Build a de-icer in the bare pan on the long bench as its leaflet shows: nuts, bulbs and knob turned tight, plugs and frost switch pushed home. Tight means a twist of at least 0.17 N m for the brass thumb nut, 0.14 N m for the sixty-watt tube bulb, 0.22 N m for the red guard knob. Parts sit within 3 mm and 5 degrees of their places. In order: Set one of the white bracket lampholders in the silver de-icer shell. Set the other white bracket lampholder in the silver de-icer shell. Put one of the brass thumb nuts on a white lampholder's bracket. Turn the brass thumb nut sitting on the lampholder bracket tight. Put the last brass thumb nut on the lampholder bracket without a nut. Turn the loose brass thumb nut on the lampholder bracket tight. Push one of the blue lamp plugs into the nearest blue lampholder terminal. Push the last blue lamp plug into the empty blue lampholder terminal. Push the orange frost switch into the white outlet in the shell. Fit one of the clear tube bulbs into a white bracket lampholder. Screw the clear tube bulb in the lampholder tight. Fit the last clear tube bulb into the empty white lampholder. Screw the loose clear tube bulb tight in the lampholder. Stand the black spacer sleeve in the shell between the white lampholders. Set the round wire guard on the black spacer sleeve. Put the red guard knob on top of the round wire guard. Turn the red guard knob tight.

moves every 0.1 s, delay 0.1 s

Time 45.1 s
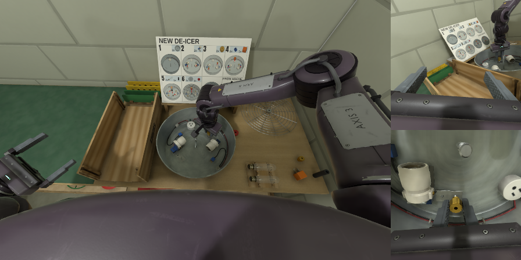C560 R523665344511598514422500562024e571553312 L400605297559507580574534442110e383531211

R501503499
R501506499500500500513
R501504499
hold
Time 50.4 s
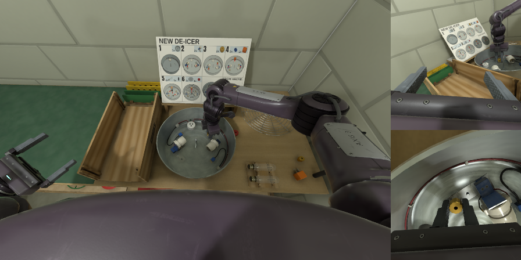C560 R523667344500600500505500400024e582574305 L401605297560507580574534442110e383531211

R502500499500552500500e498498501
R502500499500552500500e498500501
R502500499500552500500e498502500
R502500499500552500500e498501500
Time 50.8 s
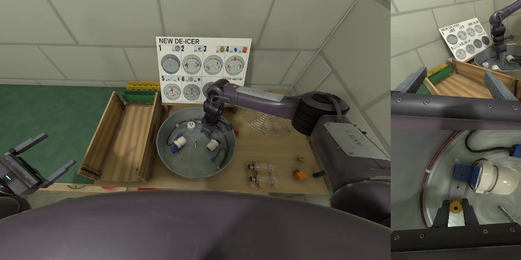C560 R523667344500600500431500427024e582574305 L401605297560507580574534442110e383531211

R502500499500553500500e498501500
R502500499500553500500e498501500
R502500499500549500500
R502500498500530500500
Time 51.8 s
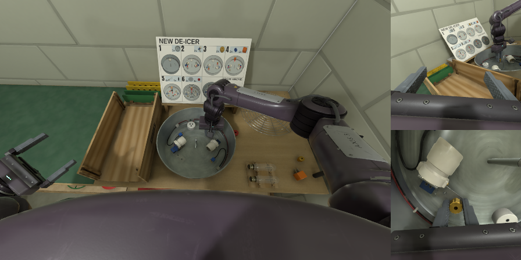C560 R523668344500600500400500507024e582576304 L401605297560507580574534442110e383531211

hold
R500499499
hold
R500499499500487500500
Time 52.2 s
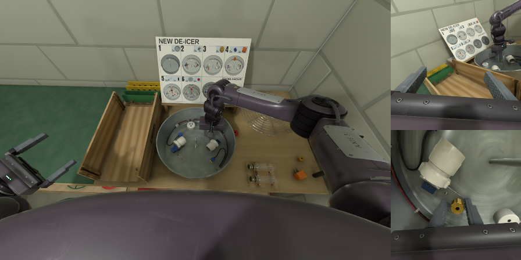C560 R523668344500600500400500507034e581576305 L400605297559507580574534442110e383531211

R500499499500465500500
R500499499500451500500e497488505
R501499499500448500500
R501499499500447500500
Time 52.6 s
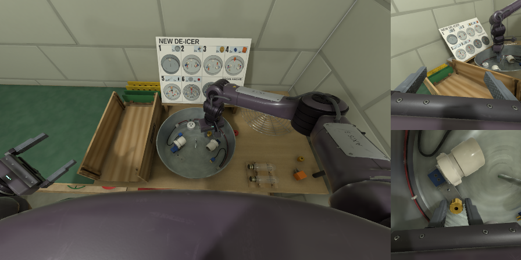C560 R523668344500600500412500453034e581572306 L400605297560507580574534442110e383531211

R501499499500447500500e496485505
R501499499500447500500
R501499499500447500500
R501499499500447500500
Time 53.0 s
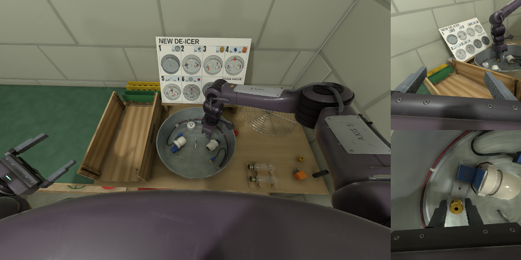C560 R523668343500600500474500403034e579566308 L400605297559507580574534442110e383531211

R501499499500447500500e494484504
R501499499500447501500
R500499499500446500500
R500500499501446500500
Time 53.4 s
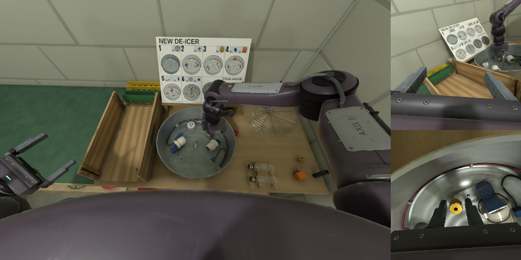C560 R523668344500600500553500415034e577560310 L400605297560507580574534442110e383531211

R501499500501447500500e489482504
R501499499500447500500
R501499499500447500500
R501499499500447500500e493492501 Le499501502
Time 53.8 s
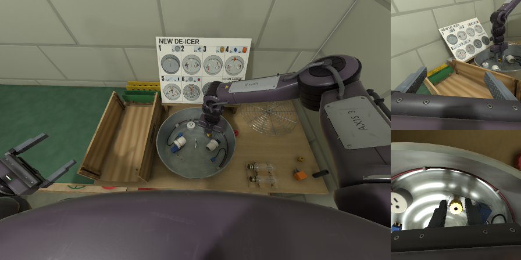C560 R523668344500600500598500482034e573552311 L400605297559507580574534442110e383531211

R501499499500447500500e497497501 Le499501501
R501500499500447500500e497499500 Le500501500
R501499499500447500500e497500501
R501499499500447500500e499501500 Le499501502
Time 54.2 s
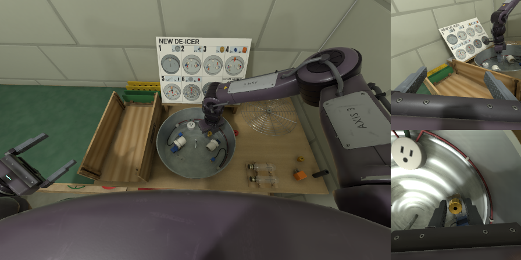C560 R523668344500600500580500560034e572551311 L400605297560507580574534442110e383531211

R501499499500447501500e500501501
R501500499500447500500e500502500 Le499501501
R501499499500447500500e498502501
R501500498500447500500e498501500
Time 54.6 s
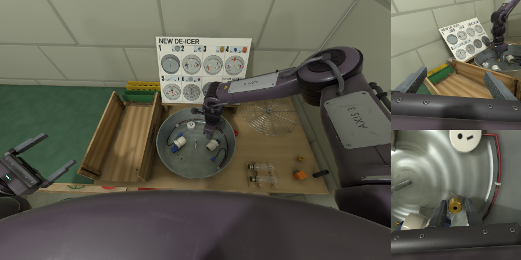C560 R523668344500600500511500599034e572551311 L400605297559507580574534442110e383531211

R501499499500447500500
R500499499500447500500
R500499499500447500500
R501499499500459500500
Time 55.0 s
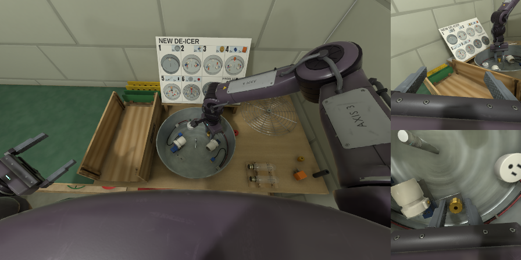C560 R523667343500600500434500576034e568546312 L400605297560507580574534442110e383531211

R502499499500481500500
hold
hold
R501499500500501501485
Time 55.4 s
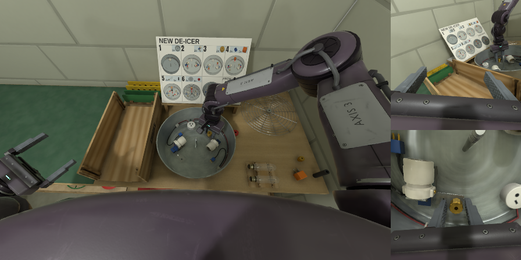C560 R523667343500600500416500555034e567545312 L401605297560507580574534442110e383531211

hold
hold
hold
hold
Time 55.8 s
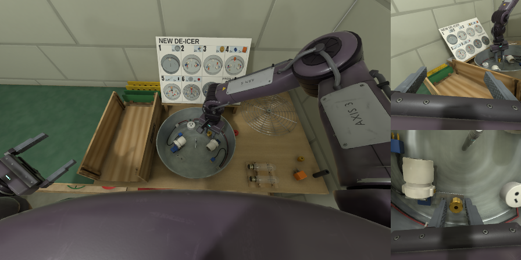C560 R523667344499600500417500556027e567545312 L400605297560507580574534442110e383531211

hold
R501500498500512500500
R501500498500534500494
R501500498500548500500
